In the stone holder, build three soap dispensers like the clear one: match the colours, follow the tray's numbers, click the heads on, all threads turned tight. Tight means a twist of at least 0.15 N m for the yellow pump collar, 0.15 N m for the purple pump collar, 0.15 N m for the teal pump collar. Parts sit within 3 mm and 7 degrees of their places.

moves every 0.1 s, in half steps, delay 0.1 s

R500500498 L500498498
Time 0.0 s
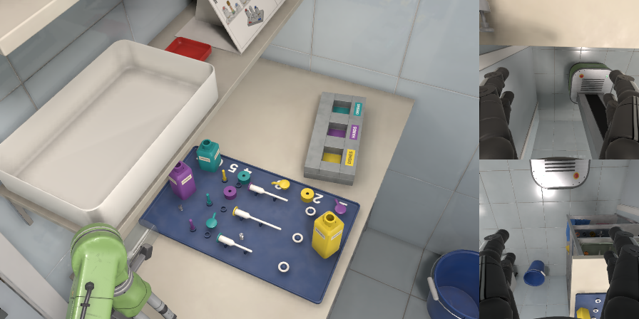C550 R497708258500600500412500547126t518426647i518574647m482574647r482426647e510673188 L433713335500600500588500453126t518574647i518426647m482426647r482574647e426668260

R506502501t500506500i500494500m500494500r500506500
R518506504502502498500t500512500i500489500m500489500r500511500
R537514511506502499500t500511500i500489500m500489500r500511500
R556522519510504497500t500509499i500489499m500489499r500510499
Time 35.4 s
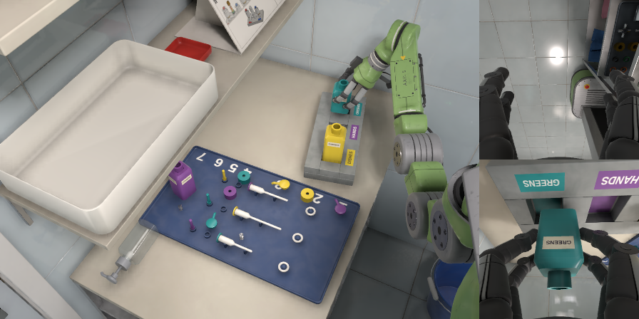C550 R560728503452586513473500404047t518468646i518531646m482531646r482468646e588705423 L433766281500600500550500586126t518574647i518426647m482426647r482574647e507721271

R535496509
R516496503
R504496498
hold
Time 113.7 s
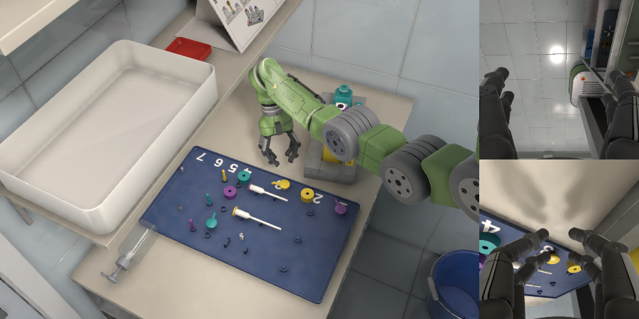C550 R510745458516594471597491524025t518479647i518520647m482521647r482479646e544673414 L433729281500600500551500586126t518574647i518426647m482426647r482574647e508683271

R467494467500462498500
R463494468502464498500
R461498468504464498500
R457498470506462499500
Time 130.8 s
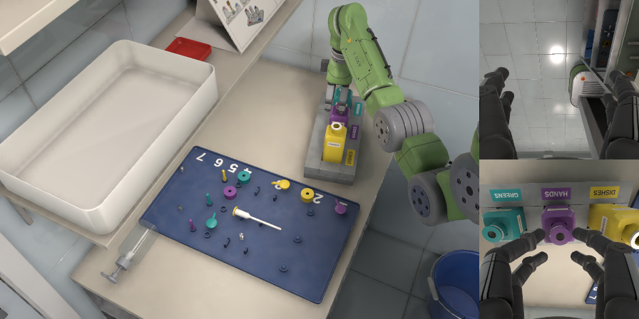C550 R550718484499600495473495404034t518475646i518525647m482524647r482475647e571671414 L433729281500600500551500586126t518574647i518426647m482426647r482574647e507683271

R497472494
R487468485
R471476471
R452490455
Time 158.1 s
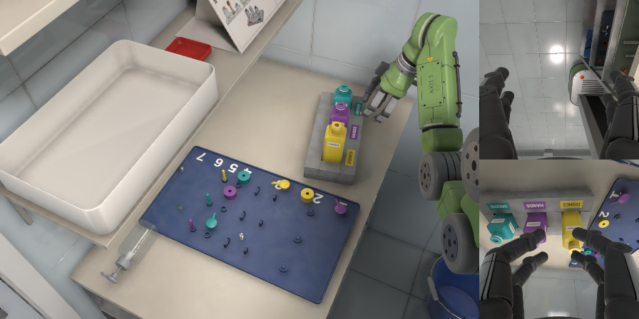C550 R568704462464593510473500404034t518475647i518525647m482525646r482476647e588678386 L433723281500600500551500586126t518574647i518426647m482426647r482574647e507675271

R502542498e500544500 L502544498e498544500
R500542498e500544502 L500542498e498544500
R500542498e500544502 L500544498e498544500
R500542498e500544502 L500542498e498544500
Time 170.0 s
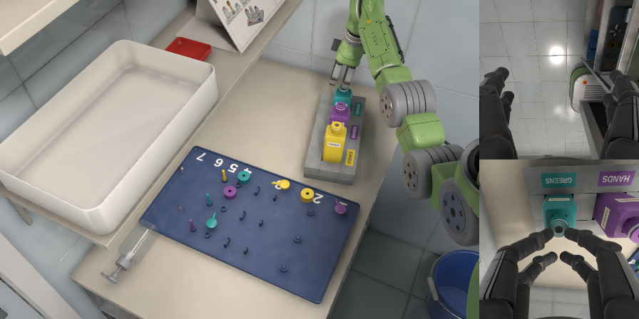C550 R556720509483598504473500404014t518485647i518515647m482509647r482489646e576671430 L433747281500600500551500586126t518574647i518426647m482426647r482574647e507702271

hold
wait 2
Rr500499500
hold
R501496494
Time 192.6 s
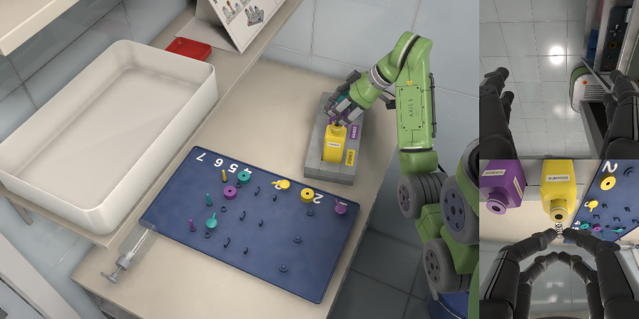C550 R544704460445582516473500404006t518490646i518513647m482505646r482492646e584702391 L433747281500600500551500586126t518574647i518426647m482426647r482574647e507703271

hold
R500508498
R500516498
R502518498
R502516498t500502500i500496499m500497499r500503499
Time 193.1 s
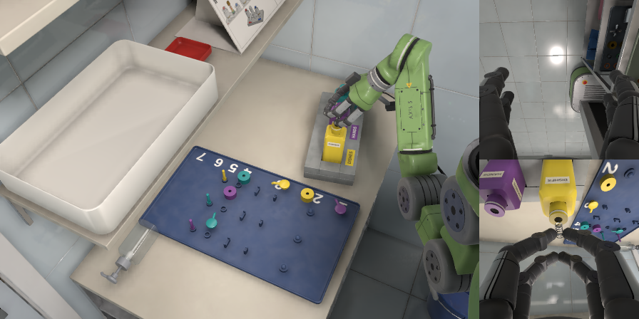C550 R544706460445582516473500404006t518490646i518513647m482505646r482492646e584703391 L433747281500600500551500586126t518574647i518426647m482426647r482574647e507703271

Rt500501500i500499500m500499500r500501500
Rt500499500i500501500m500501500r500499500
Ri500501500m500501500r500499500
Rt500498500i500502500m500502500r500498500
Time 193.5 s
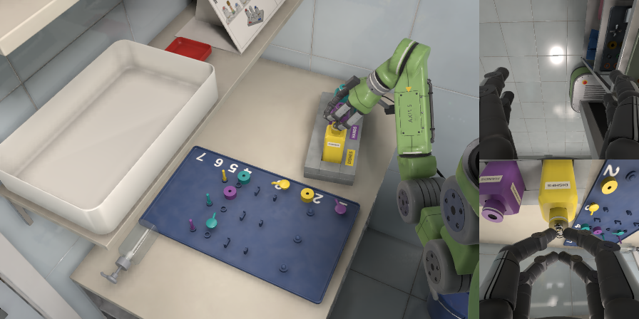C550 R544708460445582516473500404009t518489646i518514647m482506646r482491646e584705390 L433747281500600500551500586126t518574647i518426647m482426647r482574647e507703271

Rt500497500i500503500m500503500r500497500
Rt500495500i500504500m500506500r500494500
Rt500497500i500502500m500509500r500494500
Rt500498500
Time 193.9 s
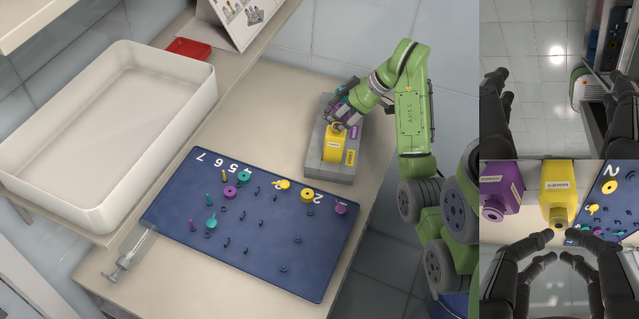C550 R544708460445582516473500404014t518486646i518516647m482509646r482488646e584705390 L433747281500600500551500586126t518574647i518426647m482426647r482574647e507703271

hold
hold
hold
R508490497
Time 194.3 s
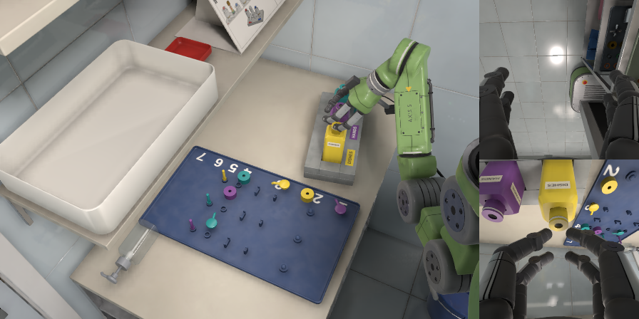C550 R544708460445582516473500404017t518484646i518517647m482516646r482484646e584705390 L433747281500600500551500586126t518574647i518426647m482426647r482574647e507703271

R513482493i500499499
R507478489
R497480486i500499500
R476492482498500498500
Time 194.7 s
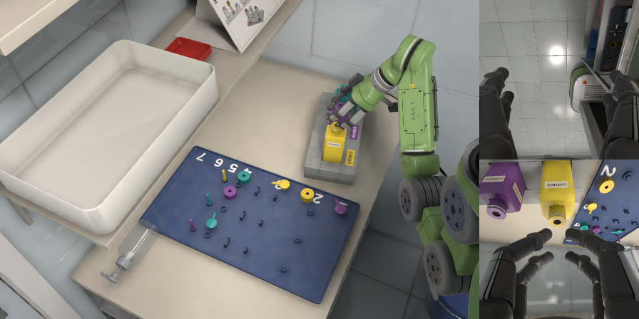C550 R545704458445582516473500404016t518484646i518516646m482516646r482484646e584703390 L433747281500600500551500586126t518574647i518426647m482426647r482574647e507703271

R454504476e481506488
R432518472e474518482
R417528468500498498500e467530485 Le498500500
R409532466
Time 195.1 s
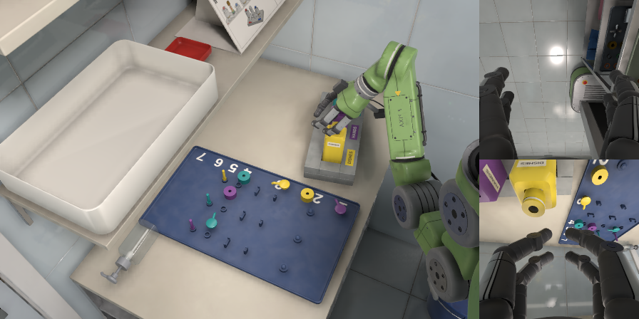C550 R531708452446583515473500404016t518484646i518516647m482516646r482484646e579706386 L433747281500600500551500586126t518574647i518426647m482426647r482574647e507703271

R409534468500500498500
R411534468
R411536468498500498500
R409536468
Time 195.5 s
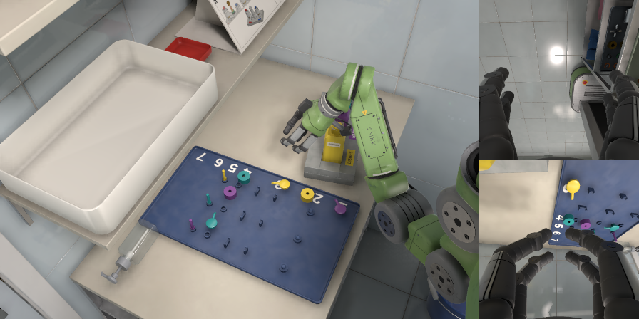C550 R511716446448584514473500404016t518484646i518516647m482516646r482484646e571712384 L433747281500600500551500586126t518574647i518426647m482426647r482574647e507703271

R409536468500500498500
R409536468
R409536468500500500500
R410536470500500500500
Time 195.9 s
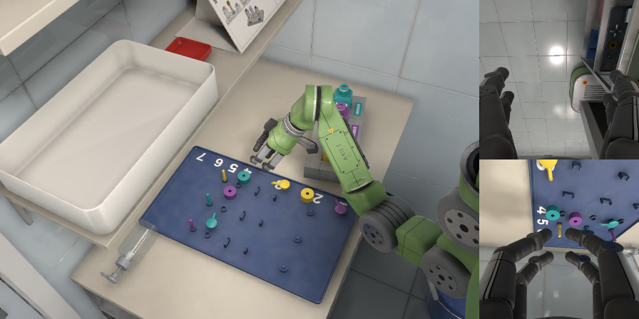C550 R494723440449585514473500404016t518484646i518516647m482516646r482484646e565715382 L433747281500600500551500586126t518574647i518426647m482426647r482574647e507703271

R410536470500500498500
R409536468498500498500
R410534470
R418532472500500500500
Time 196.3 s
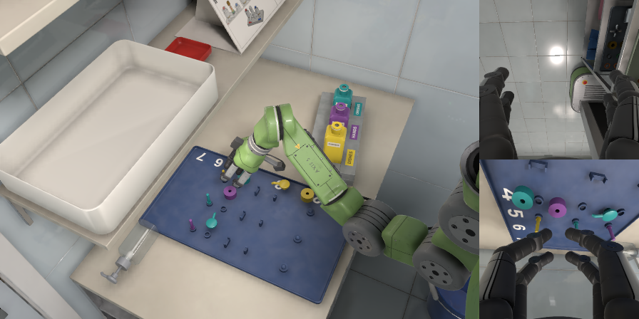C550 R474731433451586513473500404016t518484646i518516647m482516646r482484646e556716381 L433747281500600500551500586126t518574647i518426647m482426647r482574647e507703271

R430528475
R449520483500500500500
R471512489
R488504497
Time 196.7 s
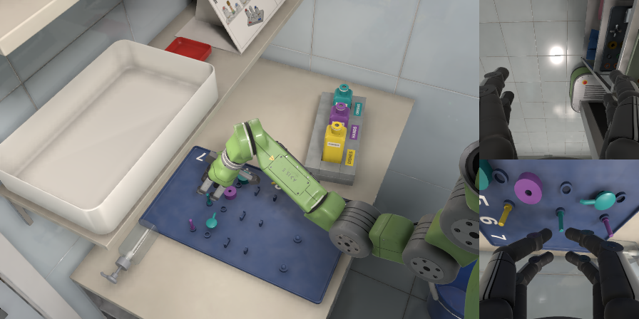C550 R460737428452587513473500404016t518484646i518516647m482516646r482484646e548715380 L433747281500600500551500586126t518574647i518426647m482426647r482574647e507703271

hold
hold
R504498500
hold
hold
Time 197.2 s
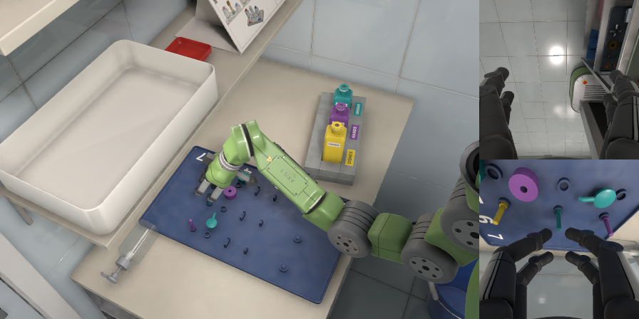C550 R459737428452587513473500404016t518484646i518516647m482516646r482484646e547715380 L433747281500600500551500586126t518574647i518426647m482426647r482574647e507703271

hold
R504498502
hold
hold
hold
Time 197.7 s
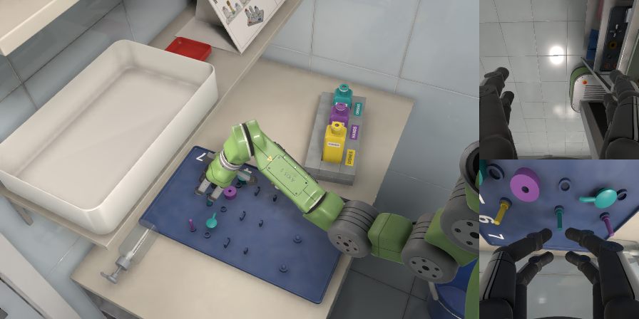C550 R459737428452587513473500404016t518484646i518516647m482516646r482484646e547715380 L433747281500600500551500586126t518574647i518426647m482426647r482574647e507703271

R498504500
R494512499
R490520501
R486526503
R488524503
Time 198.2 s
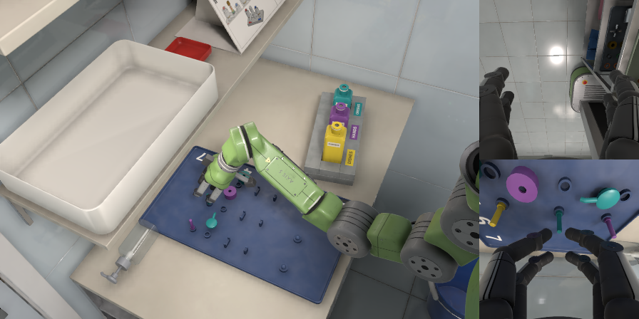C550 R458739429452587513473500404016t518484646i518516647m482516646r482484646e547716380 L433747281500600500551500586126t518574647i518426647m482426647r482574647e507703271

R492516501
hold
hold
hold
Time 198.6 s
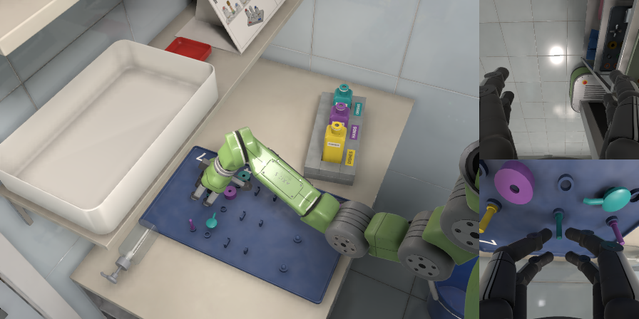C550 R455744429452587513473500404016t518484646i518516647m482516646r482484646e546716380 L433747281500600500551500586126t518574647i518426647m482426647r482574647e507703271

Rt500505500i500494500m500495500r500505500
hold
Ri500494500
Rt500505500i500494499m500495500r500505500
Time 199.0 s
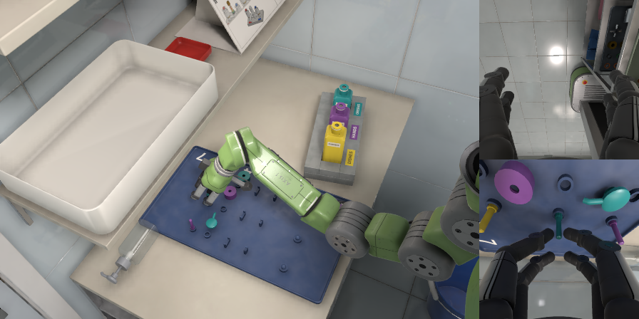C550 R455743429452587513473500404009t518487646i518512647m482513647r482487647e546716380 L433747281500600500551500586126t518574647i518426647m482426647r482574647e507703271

Ri500494499m500495500r500505500
Rt500499500i500499499m500495500r500505500
Rm500495500r500505500
Rt500504499i500495498m500497499r500503499
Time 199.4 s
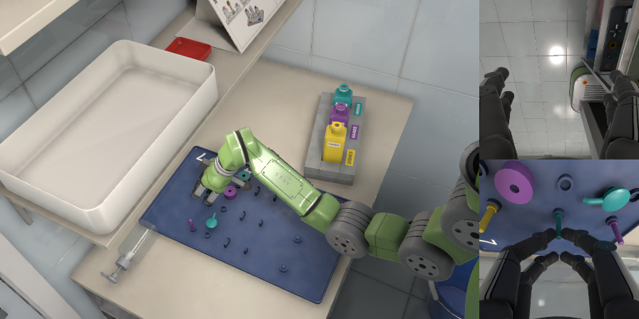C550 R455743429452587513473500404005t518489647i518510647m482508647r482492647e546716380 L433747281500600500551500586126t518574647i518426647m482426647r482574647e507703271

Rt500507498i500493498m500496498r500504498
Ri500494498
Ri500493498
hold
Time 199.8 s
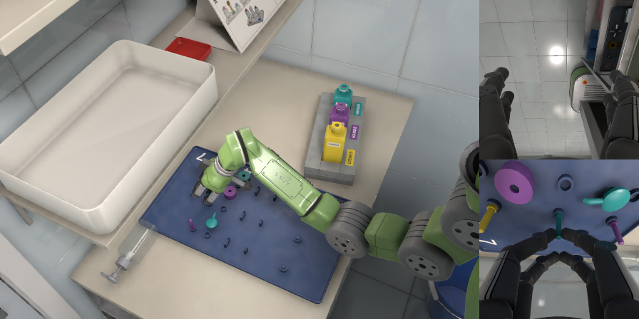C550 R455743429452587513473500404004t518490647i518510647m482507646r482494646e546716380 L433747281500600500551500586126t518574647i518426647m482426647r482574647e507703271

hold
R502488500
R506474503
R517460512
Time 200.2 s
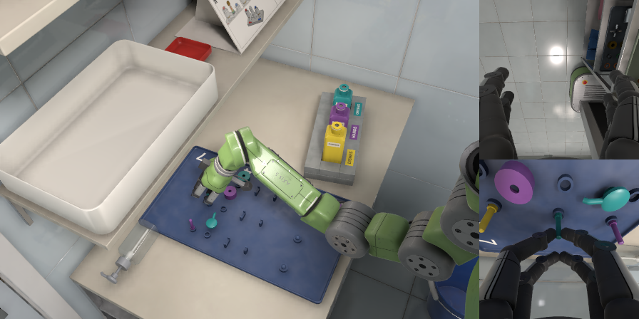C550 R455743429452587513473500404003t518490647i518510647m482507646r482494646e546716380 L433747281500600500551500586126t518574647i518426647m482426647r482574647e507703271

R532456523
R553456539
R571460553
R583466560
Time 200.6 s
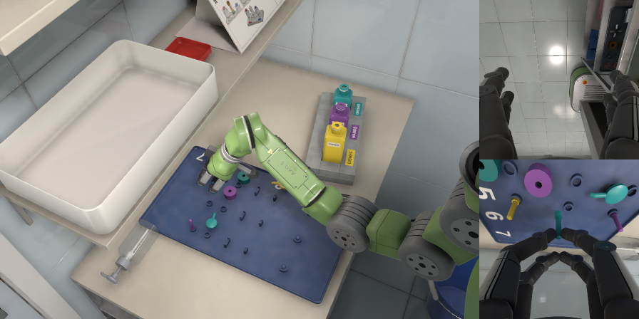C550 R463733435451586514473500404003t518490647i518510647m482507646r482494646e549713385 L433747281500600500551500586126t518574647i518426647m482426647r482574647e507703271

R585472562
R585474564
R583474564
R585474564
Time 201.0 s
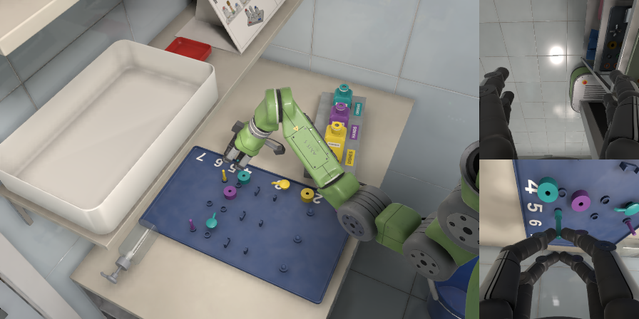C550 R479728447451586513473500404003t518490647i518509647m482507646r482494646e554712389 L433747281500600500551500586126t518574647i518426647m482426647r482574647e507703271

R585474562
R585474562
R585474562
R585474562
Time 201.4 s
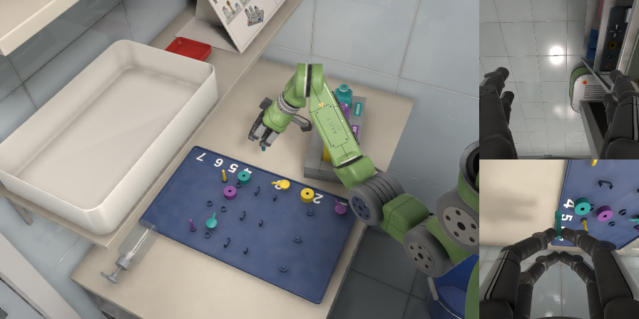C550 R497722461451586513473500404003t518490647i518509647m482507646r482494646e561709396 L433747281500600500550500586126t518574647i518426647m482426647r482574647e507703271

R583474562
R583474562
R585474562
R585474562
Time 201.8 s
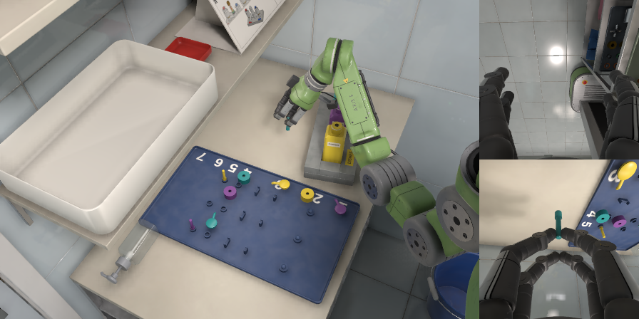C550 R515717475451586513474500404003t518490647i518509647m482507646r482494646e568703405 L433747281500600500550500586126t518574647i518426647m482426647r482574647e507703271

R585474562
R585476560
R585476560
R585478562
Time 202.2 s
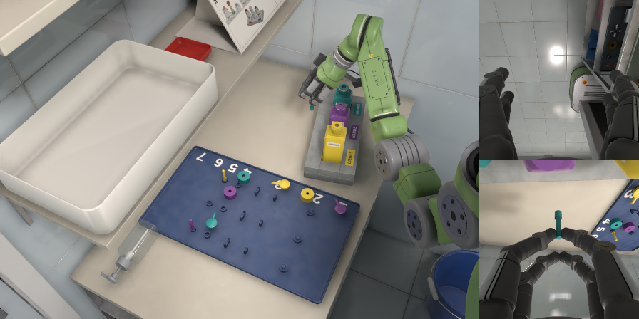C550 R533712489451586513474499404003t518490647i518509647m482507646r482494646e576695414 L433747281500600500551500586126t518574647i518426647m482426647r482574647e507703271

R583480562
R579488557
R570496549
R549500535
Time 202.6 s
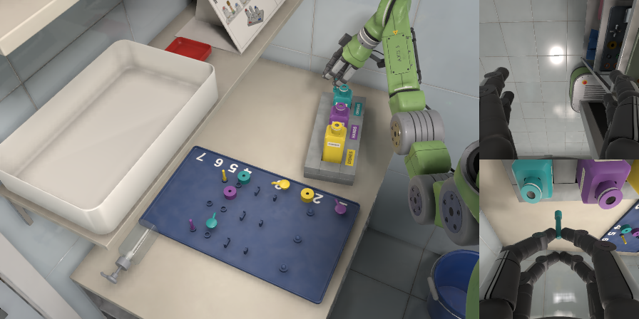C550 R552709504451586512474499404003t518490647i518509647m482507646r482494646e586683425 L433747281500600500551500586126t518574647i518426647m482426647r482574647e507703271

R528500519
R513500507
hold
hold
